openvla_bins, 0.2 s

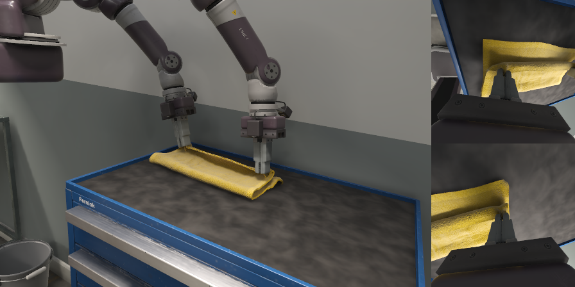R 112 58 746, 1 99 10, 79 5 -61, 5. L -91 -4 894, 18 98 4, 75 -11 -66, 5. Camera 307, 8 -96 -28

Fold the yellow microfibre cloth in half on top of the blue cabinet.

129 132 132 128 128 128 17 129 132 132 128 128 128 17
